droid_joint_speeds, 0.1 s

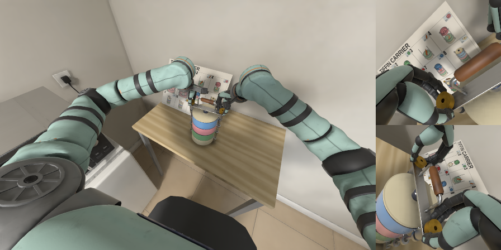R joints 69 26 -46 96 81 -99 62, 500 30 235, 1 -1 -100, 79 62 0, 24, tips 13 21 105, 20 56 105, 6 60 105. L joints 64 52 -47 110 85 -111 102, 517 172 233, 0 0 -100, -99 -10 0, 23, tips 12 -21 104, 21 -57 105, 5 -56 105. Torso joints 354. Base. Head 20 47. Camera 84 27 592, 61 23 -75, 34 -94 -1

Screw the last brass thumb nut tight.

[-0.02, 0.01, 0.02, 0.01, 0.06, 0.04, -0.12, 0.91, 0.004, 0.051, -0.017, 0.000, -0.026, -0.003, 0.000, -0.021, 0.000, 0.00, -0.01, 0.00, 0.00, 0.01, -0.02, 0.01, 0.88, 0.012, -0.043, -0.008, -0.007, 0.020, -0.003, 0.000, 0.022, -0.009, 0.000, 0.000, 0.000, 0.00, 0.00, 0.00]
